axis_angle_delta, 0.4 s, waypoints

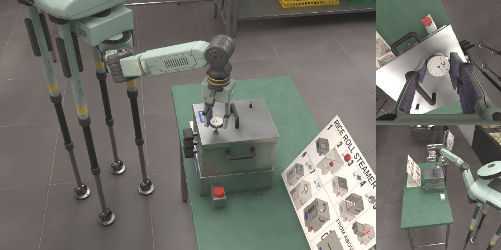R 820 -77 299, 0 0 -100, -93 -37 0, 41. Base. Camera 1440 -833 1125, -53 54 -65, 72 69 -1

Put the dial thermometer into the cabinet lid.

position: 0.0 0.0 -1.0; rotation: -0.82 0.06 0.57 0.2; gripper: 3.2
base: 0.0 0.0 0.0
